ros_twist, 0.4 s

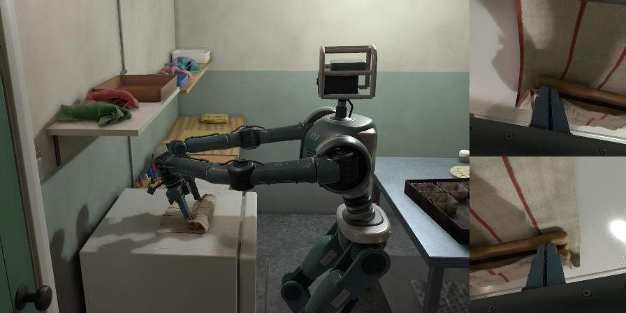R 555 -66 49, -33 1 -94, -1 -100 -1, 2. L 563 107 52, -34 0 -94, -1 -100 0, 2. Base. Camera 280 1583 773, 7 -95 -32, -100 -8 0

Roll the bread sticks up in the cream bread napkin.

right_twist: {linear: {x: 0.007, y: -0.001, z: -0.012}, angular: {x: 0.00, y: 0.01, z: 0.00}}
right_gripper: {position: 0.000}
left_twist: {linear: {x: 0.006, y: 0.001, z: -0.014}, angular: {x: 0.00, y: 0.01, z: 0.00}}
left_gripper: {position: 0.000}
cmd_vel: {linear: {x: 0.000, y: 0.000}, angular: {z: 0.000}}
